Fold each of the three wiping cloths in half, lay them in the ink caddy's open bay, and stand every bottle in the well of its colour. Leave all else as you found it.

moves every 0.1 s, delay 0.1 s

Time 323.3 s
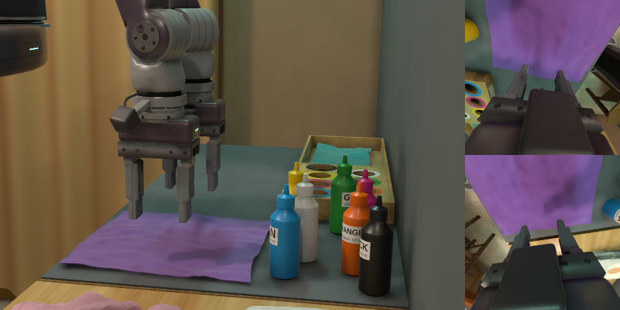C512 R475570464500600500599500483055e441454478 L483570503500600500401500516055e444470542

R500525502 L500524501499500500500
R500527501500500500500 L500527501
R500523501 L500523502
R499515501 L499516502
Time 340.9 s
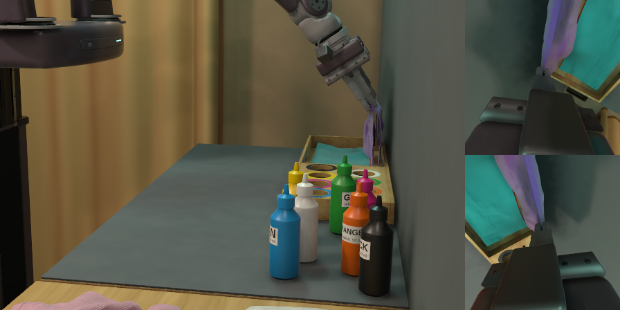C512 R567551589556582490581443487003e475468590 L574552629556582490419557513003e485466652

hold
hold
hold
hold
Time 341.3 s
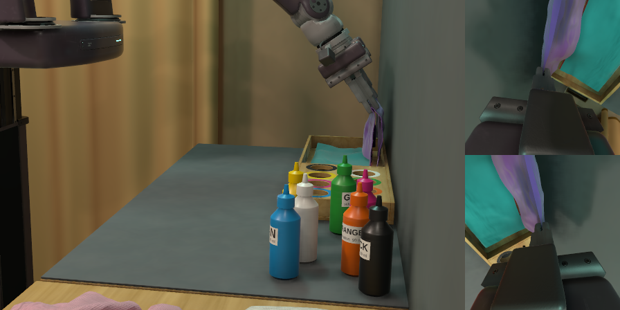C512 R568552589556582490581443487003e475469590 L574552629556582490419557513003e486467652

hold
R498499499 L498499499
R497499499 L498499498
hold
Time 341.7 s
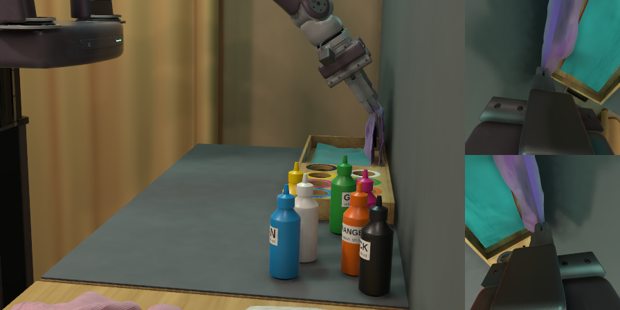C512 R568552589556582490581443487003e475469590 L574552629556582490419557513003e486467652

R498499499
hold
hold
hold
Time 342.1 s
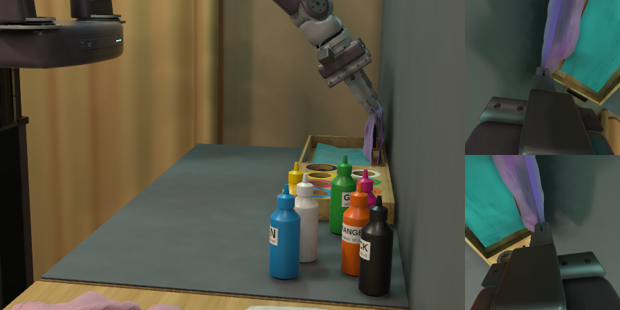C512 R568552589556582490581443487003e475469590 L574552628556582490419557513003e486467652

hold
hold
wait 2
R496501501 L495501500
R492504501 L491503501
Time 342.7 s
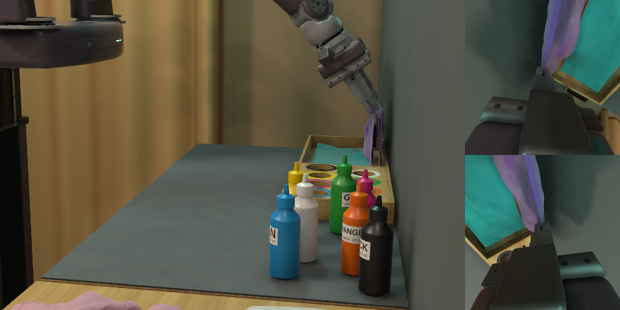C512 R568552589556582490581443487003e475469590 L574552628556582490419557513003e486467652

R488507501 L488506501
R485508502 L486509502
R485510502 L485511502
R485511502 L485512502
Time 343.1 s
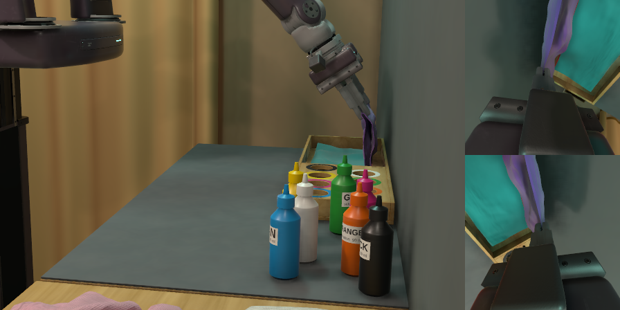C512 R563556589557582490581443487003e474467590 L569556629557582490419557513003e484466652

R486512502 L486512502
R486513502 L487512502
R486513502 L487512502
R486512502 L486513503
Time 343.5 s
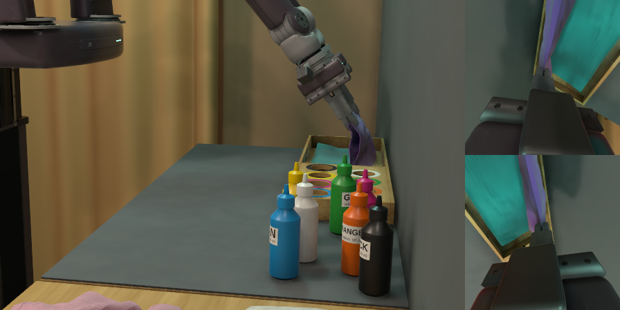C512 R558561590557582490581443487003e473468591 L564562629556582490419557513003e482468652

R486512502 L486513503
R486513502 L486512502
R487512502 L487512502
R487512502 L487512502
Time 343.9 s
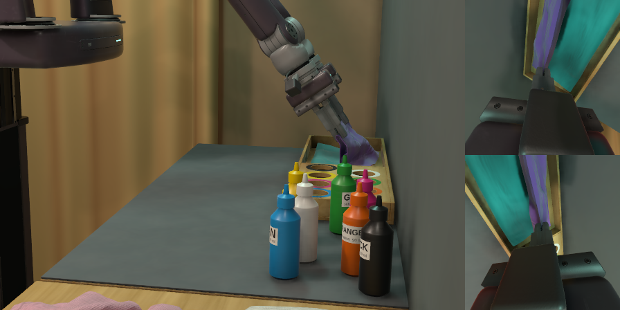C512 R552567591557582490581443487003e470472591 L559567630556582490419557513003e478472653

R486513502 L487512502
R486512502 L486512502
R486512502 L486512502
R487512502 L487512502
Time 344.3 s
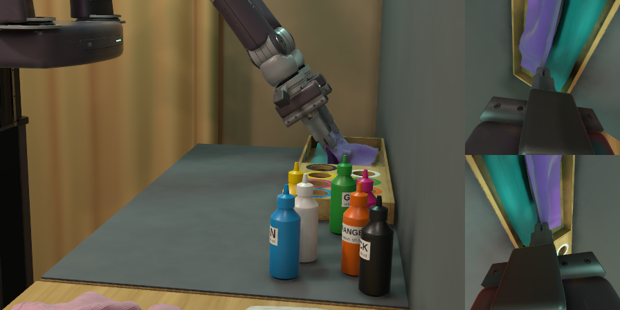C512 R547573592557582490581443487003e466476592 L554573631556582490419557513003e474477654

R490509501 L490509502
R493505501 L493506501
R496502500 L496502501
hold
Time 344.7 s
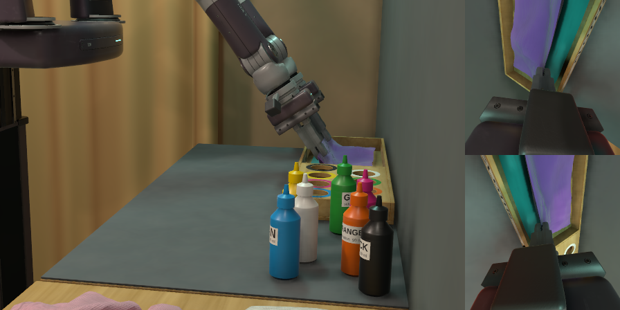C512 R544577592557582490581443487003e462480592 L550577632557582490419557513003e470481655

hold
hold
R500498500500500500512 L500498500500500500512
R502496499 L502496500
R500494500 L500495500
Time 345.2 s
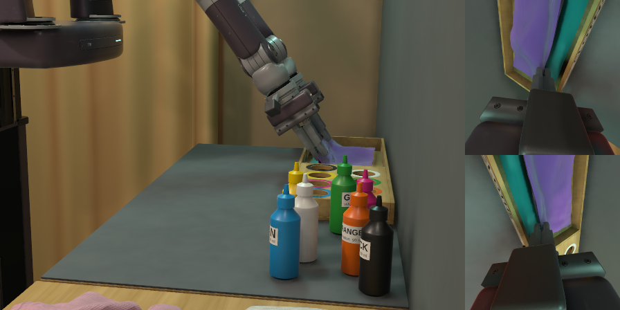C512 R544577592557582490581443487015e463480592 L550577632556582490419557513014e470481655

R497493501 L497493500
R492488501 L492488501
R488483502 L489482501
R485480502500500500503 L485480502501500500503
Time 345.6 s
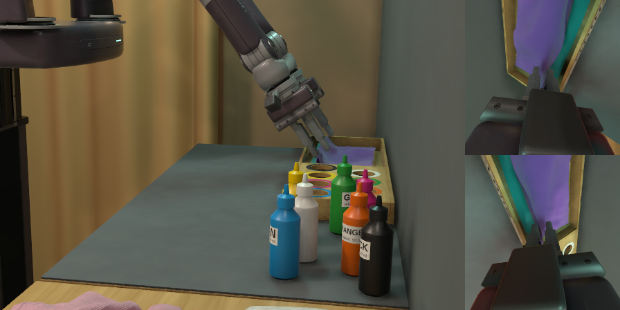C512 R543574592557582490581443487015e462477592 L550574632556582490419557513015e469478655

R484478502500500501509 L483479503501500501509
R481475502500500503500 L481476502500500503500
R477473502501500506511 L477473502501500506511
R472470501502500509500 L472470501502500509500
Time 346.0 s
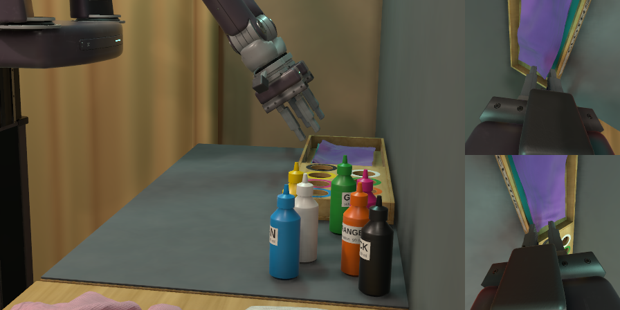C512 R536564593555583490582444487024e457467592 L543565633555583490418556513024e464468656

R470469501502500511506 L470469501502500511506
R474475500501500510500 L473474501502500510500
R481482500501500508500 L480482500501500508500
R489491500 L489491500
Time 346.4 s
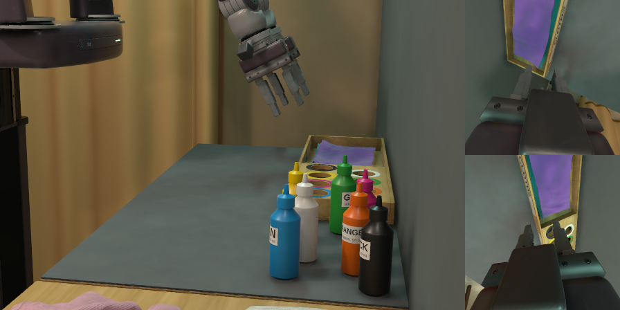C512 R525552594544589492588455486041e457447592 L532552633544589493412545515041e465448655

hold
R498500500500500501500
hold
hold
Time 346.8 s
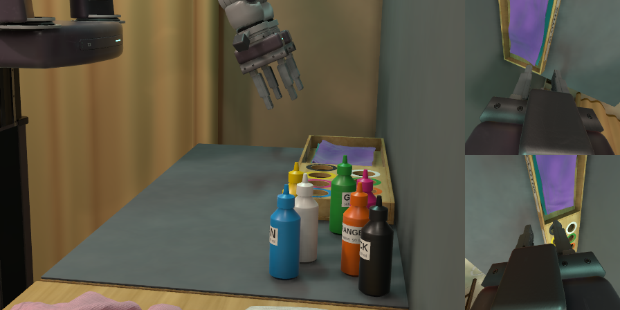C512 R523550594540591493590459486041e457443592 L529550633540591493410541515041e465444654

B500499500
B499493500
B497482500
L498499498501500500500 B495468500
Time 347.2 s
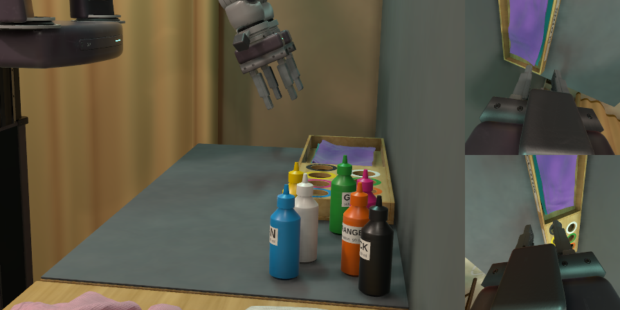C512 R523550593540591493590459486041e457443591 L529550633540591493410541515041e465444653

L497498495 B494456500
B493447500
B491441499
R499500501 B491438499
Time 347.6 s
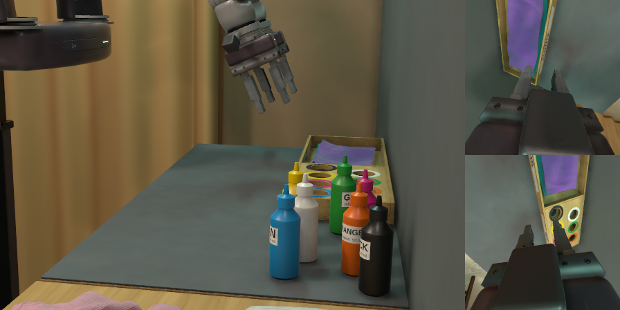C512 R517550576540591493590459485041e452442574 L523550616540591493410541515041e459444636

B491438500
B491441500
B492447500
B494456500
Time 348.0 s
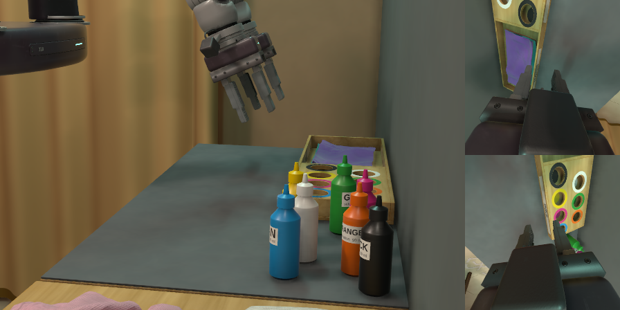C512 R509550551540591493590459485041e443443549 L515550590540591493410541515041e451444611

B495466500
B497479499
hold
hold
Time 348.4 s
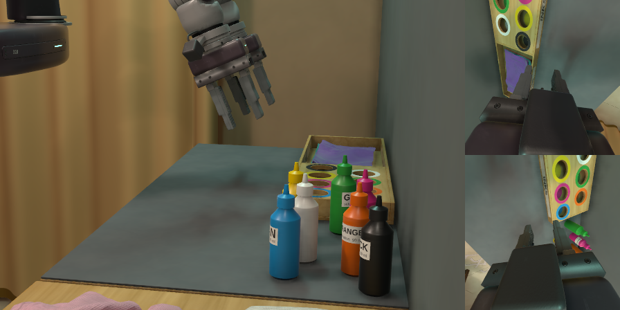C512 R504550535540591493590459485041e439443534 L510550575540591494410541515041e447444597

hold
hold
hold
hold
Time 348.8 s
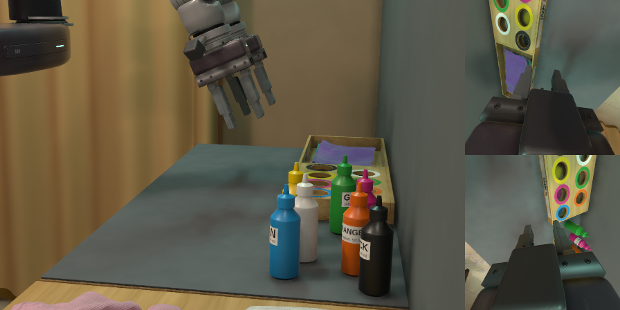C512 R504550537540591493590459485041e439443534 L511551576540591493410541515041e447444597

hold
hold
L499499502
R500499496502503499500 L497498504
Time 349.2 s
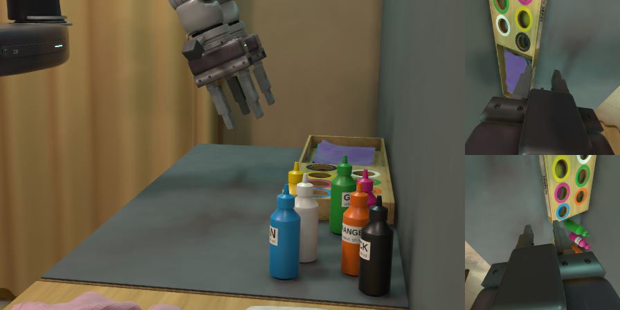C512 R504550536540591493590459485041e439443534 L510550575540591493410541515041e446444596

R500499491504506498500 L495497507500500501500
R501499485505510496500 L493497512501500502500
R503499482506513495500 L492496516501500503500
R503499480508515495500 L492496518500500503500
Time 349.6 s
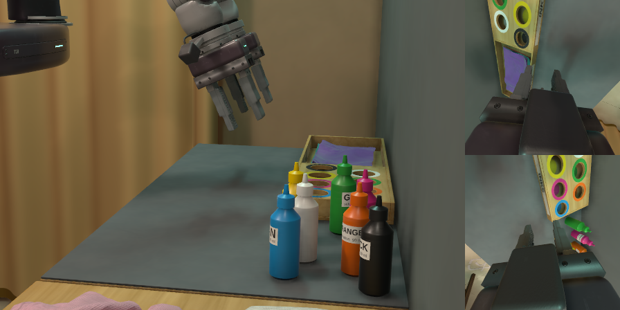C512 R505550532542590494587457476041e438443532 L509550578539592494409539515041e446442598

R503498480508514495500 L491496518500500504500
R503498479507514495500 L491496518501500504500
R503498479507515494500 L491496518501500503500
R503499480508515494500 L491496518501500503500
